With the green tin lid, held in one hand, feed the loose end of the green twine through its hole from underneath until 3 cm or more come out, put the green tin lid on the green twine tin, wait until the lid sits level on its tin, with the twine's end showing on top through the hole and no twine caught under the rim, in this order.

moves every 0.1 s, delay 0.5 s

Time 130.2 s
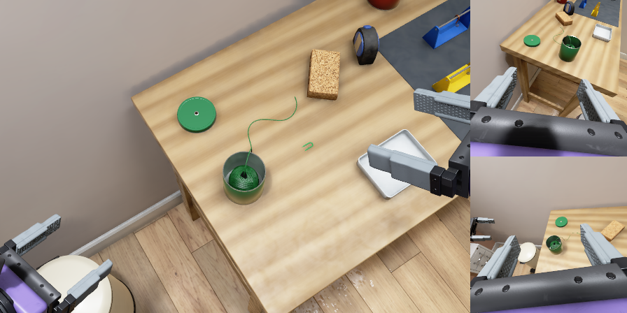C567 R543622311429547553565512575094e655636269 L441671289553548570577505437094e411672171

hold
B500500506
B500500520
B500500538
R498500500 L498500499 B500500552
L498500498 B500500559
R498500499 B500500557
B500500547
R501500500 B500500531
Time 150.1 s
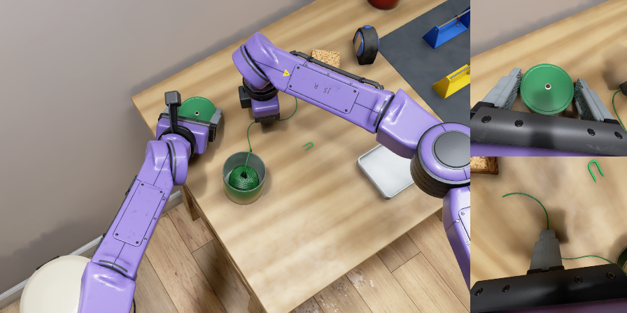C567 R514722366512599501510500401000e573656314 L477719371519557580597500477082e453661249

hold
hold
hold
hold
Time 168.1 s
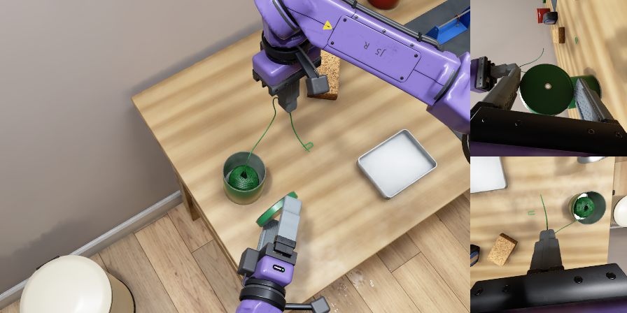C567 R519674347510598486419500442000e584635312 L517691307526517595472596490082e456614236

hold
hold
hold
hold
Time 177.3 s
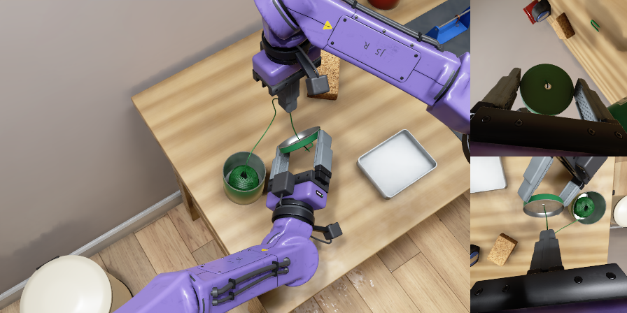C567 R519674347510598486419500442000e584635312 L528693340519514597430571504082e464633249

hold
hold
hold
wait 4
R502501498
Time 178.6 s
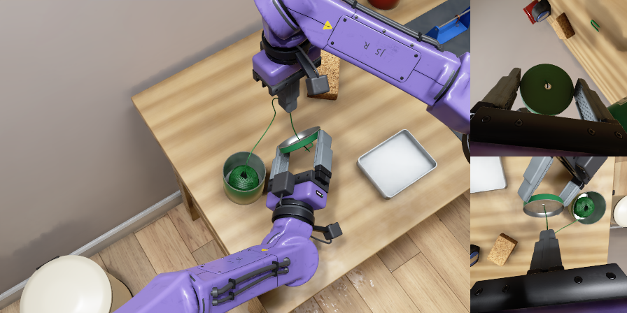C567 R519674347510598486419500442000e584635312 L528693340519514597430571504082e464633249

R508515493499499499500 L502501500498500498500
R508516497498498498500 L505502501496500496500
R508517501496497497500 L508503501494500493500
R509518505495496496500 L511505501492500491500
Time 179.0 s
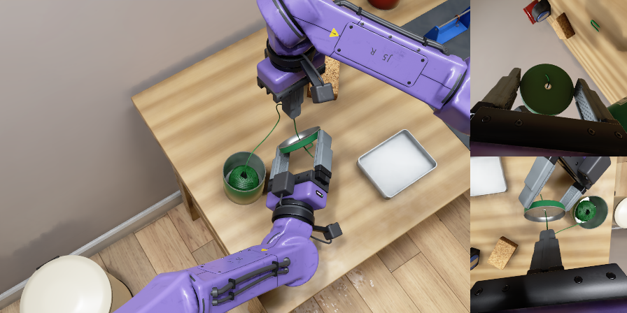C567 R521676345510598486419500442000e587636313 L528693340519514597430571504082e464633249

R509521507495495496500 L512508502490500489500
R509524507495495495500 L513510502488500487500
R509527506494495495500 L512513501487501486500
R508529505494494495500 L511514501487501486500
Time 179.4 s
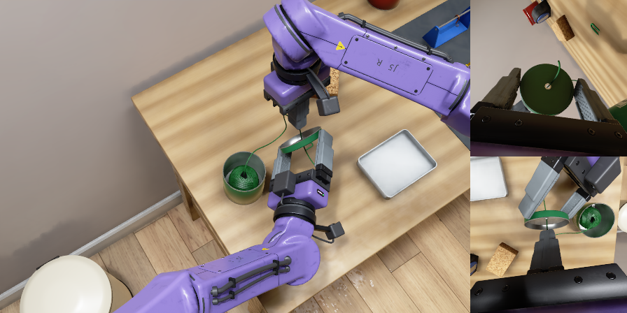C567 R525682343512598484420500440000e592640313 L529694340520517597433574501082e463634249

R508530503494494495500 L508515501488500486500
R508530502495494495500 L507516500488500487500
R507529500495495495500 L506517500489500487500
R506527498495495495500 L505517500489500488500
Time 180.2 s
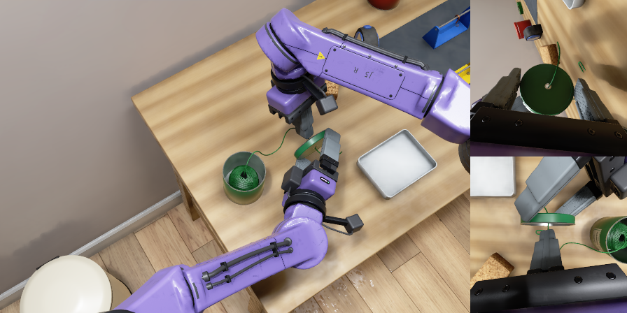C567 R530699346525593474428500431000e587644314 L536702341527535590456588479082e461641250

hold
hold
L500500500
hold
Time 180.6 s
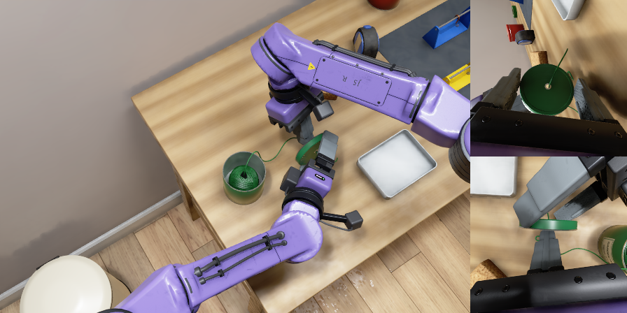C567 R532707346531591471431500428000e584648315 L537707341531540586467589470082e459646251

hold
hold
hold
hold
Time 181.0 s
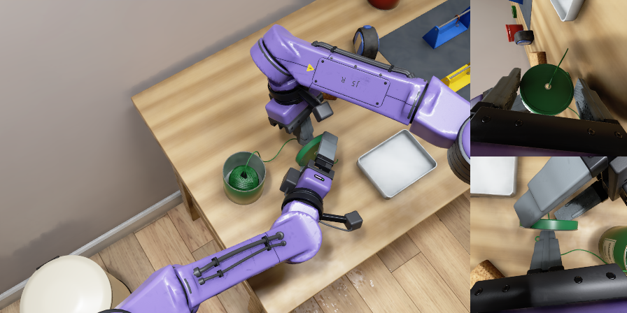C567 R532707346531591471431500427000e584648315 L537707341531540586467590470082e459646251

hold
hold
hold
hold
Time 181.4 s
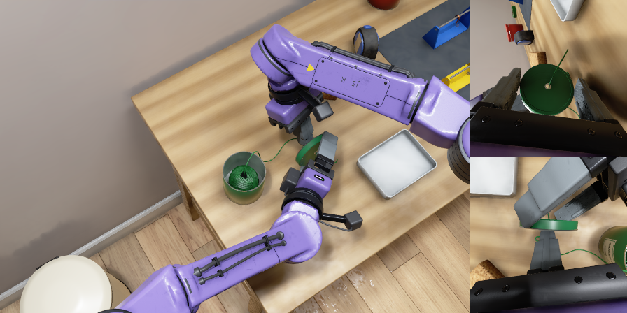C567 R532707346531591471431500427000e584648315 L537707341531540586467590470082e459646251

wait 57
R500500500500500500514
R500500500500500500513
hold
hold
R500500500500499500500
R500497501500498500500
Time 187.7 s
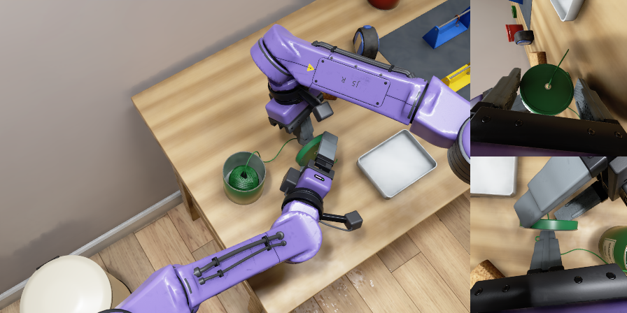C567 R532707346531591471431500427000e584648315 L537707341531540586467590470082e459646251

R499493504501496501500
R498486508501492502500
R497480512502488503500
R501477514502482505500
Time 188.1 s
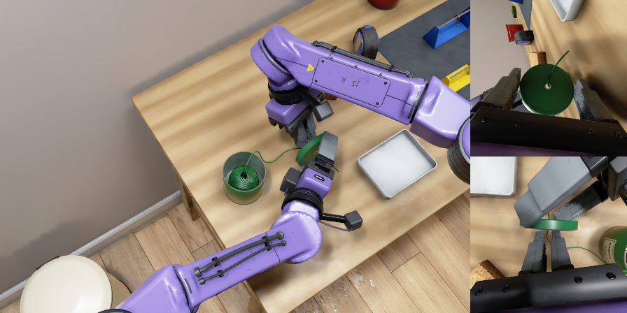C567 R532707346531591471431500427013e584648315 L537707341531540586467590470082e459646251

R506477515503476507500
R513480515503470509500
R518482514504466510500 L500500500499500500500
R520483513503463511500
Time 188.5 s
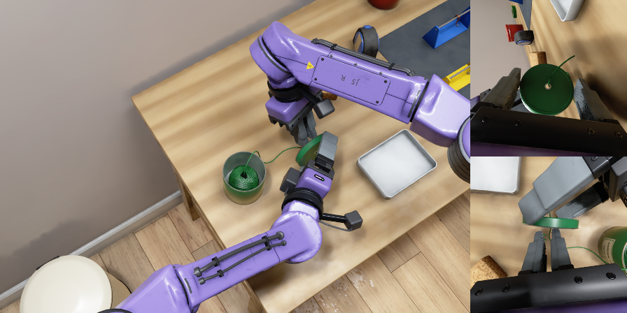C567 R532705348531591473436499423013e583645315 L537707341531540586467589470082e459646251

R521484512503462511500 L500499500499500499500
R520486509502460510500 L500499500499499498500
R519489505501459508500 L500500500499498496500
R517492500500458505500 L500500500498497494500
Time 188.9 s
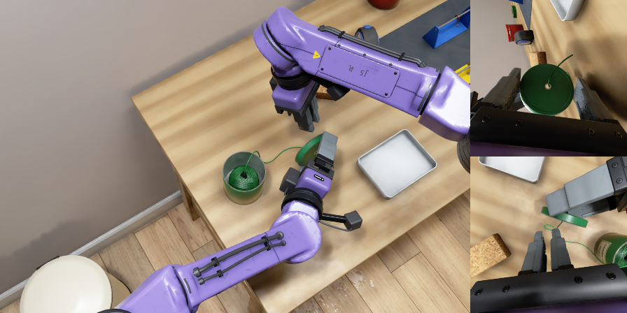C567 R533698352530594483456498410013e586641314 L537707341531540586467590470082e459646251

R516494497499457503500 L500500500497496493500
R515496495499456501500 L500500500497496492500
R515496494499455501500 L500500500497496491500
R515497494499455501500 L500500500497496491500
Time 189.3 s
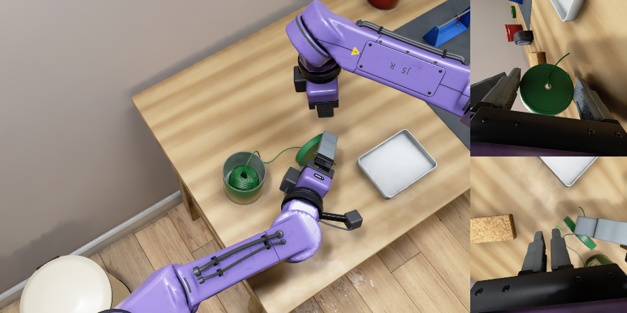C567 R541692357520598500507499400013e603638311 L537707341531541586468590469082e459646251

R515496493500456501500 L500499500496495491500
R513498493502457502500 L500500500496495490500
R510499492505457503504 L500499500496495489500
R507501491509459505500 L500500500495494488500
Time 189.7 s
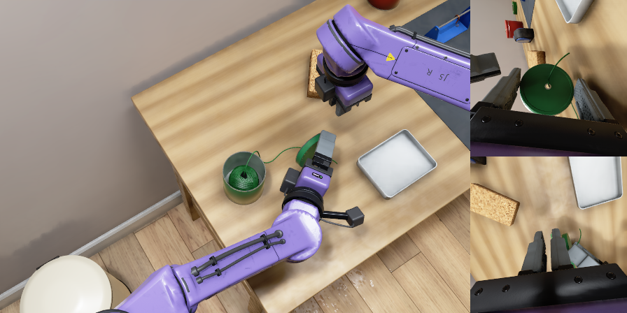C567 R546690356514599507550499413013e610638309 L537707341531541586476591465082e458648251

R504502490513460506503 L500500500495494488500
R502502489516461508500 L500500500495493487500
R500503488517461509504 L500500500495493487500
R499503487517462509500 L500500500495493486500
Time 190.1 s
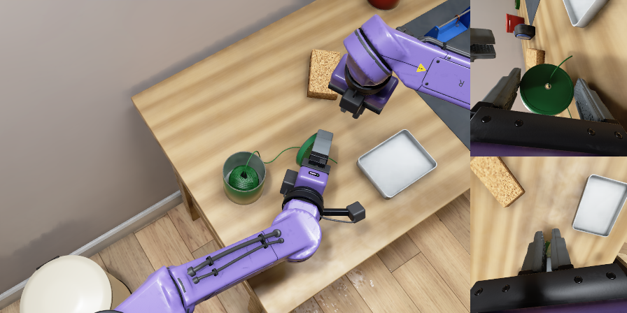C567 R551689354507599514587501451013e620638305 L537707341531542586488591460082e457650250

R499503486516462509500 L500499500495494487500
R498504487516462509500 L499500500495494487500
R497505487516463509500 L499500500495494487500
R494507489515465509500 L499500500495494488500
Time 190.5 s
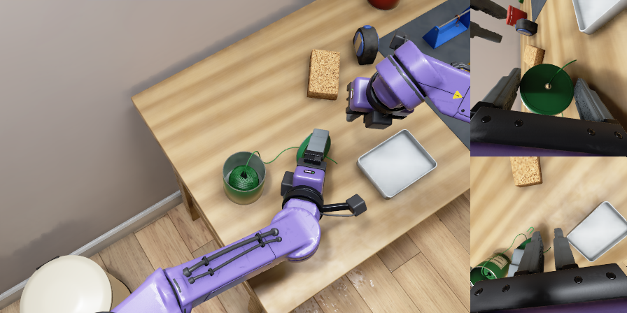C567 R553690351491596527599510498020e632644298 L537707341531542585504589454082e456654250

R491509490514467509503 L500500500496495489500
R489511490514468509500 L500500500496495490500
R489513490514468508500 L500500500496495491500
R489512491513469508500 L500500500496495491500
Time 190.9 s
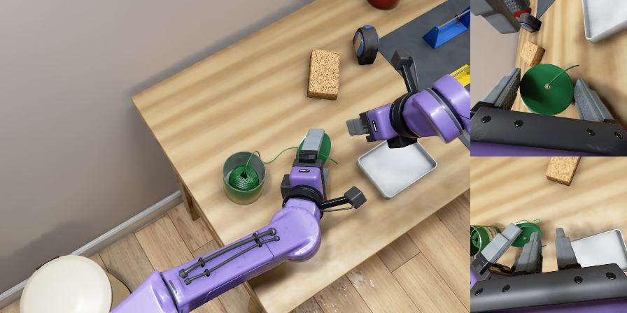C567 R553691346466587535588516545024e644653287 L537707341531543585522584450082e454658250

R490512492512472507500 L500500500497496492500
R492509493510477506500 L499500501498497494500
R494507495508483505500 L499499501498498495500
R497503497505490503500
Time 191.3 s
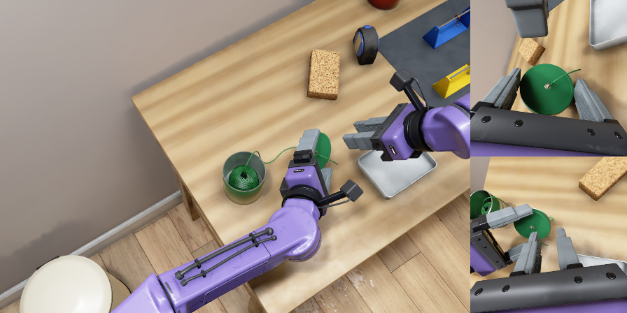C567 R549694342442575530557511582027e650660277 L537707341531543585538576447082e453662249

hold
hold
hold
hold
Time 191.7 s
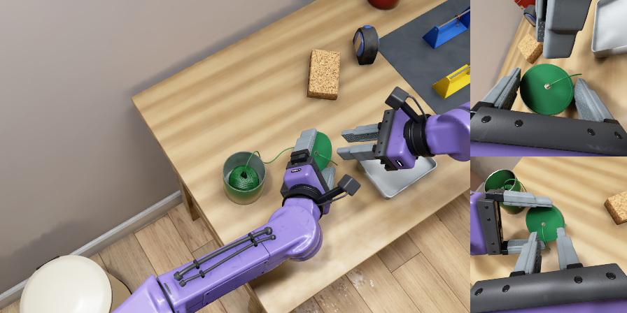C567 R546698339429568520530503595027e651661276 L537707341531544585546571447082e453663249

R498505499502502498497
R495511497504504496500
R492516496506505494500
R490518496507506494500
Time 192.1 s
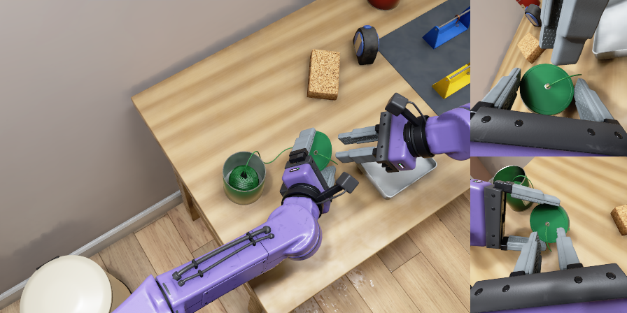C567 R546699339426565517521499598027e651662276 L537707342531544584549569446082e453664248

R489517498505505495500
R489514500503503497497
R491510501
R494507502501500500497
hold
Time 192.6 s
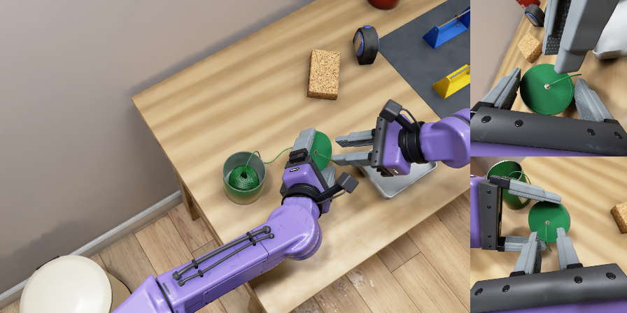C567 R544702338429567522525495597027e651661276 L537707342531544584549569446082e453664248

R498501501500500500497 L500500499
R499500500
R499500500500500500497
hold
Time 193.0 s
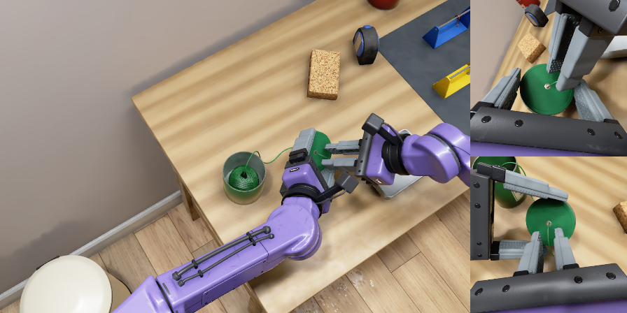C567 R541707338433569528528489595021e649659280 L537707342531544584549569446082e453664248

L500500500
hold
hold
R500500500500500500497
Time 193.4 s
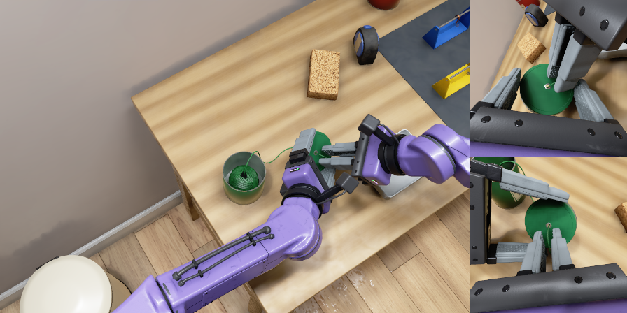C567 R540708338433569528528489595015e648659281 L537707341531544584549569446082e453664248

hold
R500500500500500500497
hold
hold
hold
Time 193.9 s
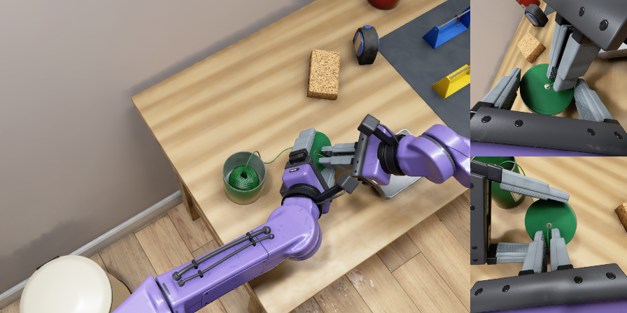C567 R540708338433569528528489595012e648659281 L537707342531544584549569446082e453664248

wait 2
R502498499
R506495499
R511490499 L500499499500499500500
R515485498e508504485 L500498499500499499500e499504499
R517478498 L500496497499498498500
R516473499499499500500 L499494496498497496500
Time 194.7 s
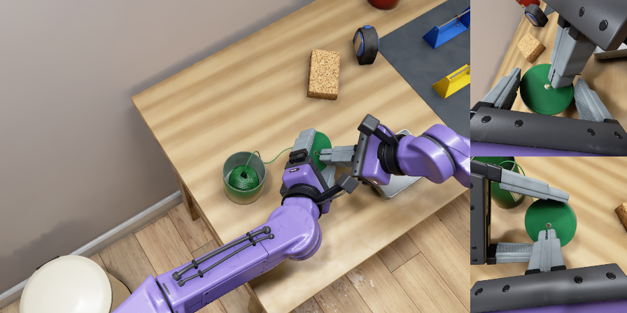C567 R540708338433569528528489595001e648659281 L537707342531544584549569446082e453664248

R514467500 L498491494496495493500
R510463500498498500500 L497488492495493491500
R506460500498497500500 L497486490494491489500
R500458499498497500500 L495484488493489487500
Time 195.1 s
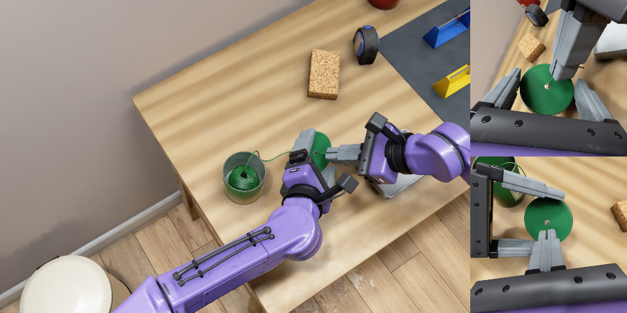C567 R543705338433569528528489595001e650660277 L537707341531544584549569446082e453664248

R494456498498496501500 L493483487491488484500
R488455497497496501500 L492482486490486482500
R484455497497496501500 L491481485490485481500
R482455496497496500500 L490482484490485481500
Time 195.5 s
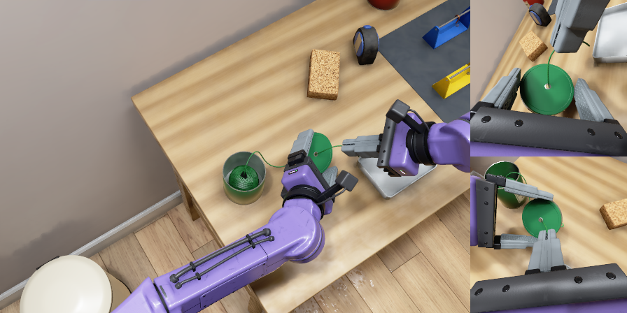C567 R548695338433569526527490596001e652662273 L537704340530545584556563447082e451664248

R480458494497496500500 L487483484490485481500
R477462493497496501500 L485485484489485481500
R474468492497496501500 L483488484490486482500
R474474491497496501500 L482491485491487484500
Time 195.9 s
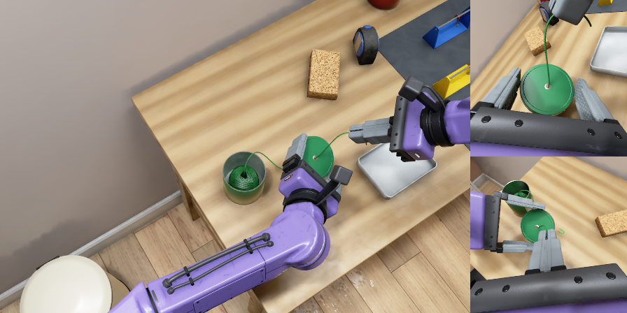C567 R546678337431569521523493597001e650658278 L534698335526549583576543451082e447664246

R478481492 L485494488493489487500
R484487494498498501500 L489495491494492491500
R491493496 L494497495497496495500
hold
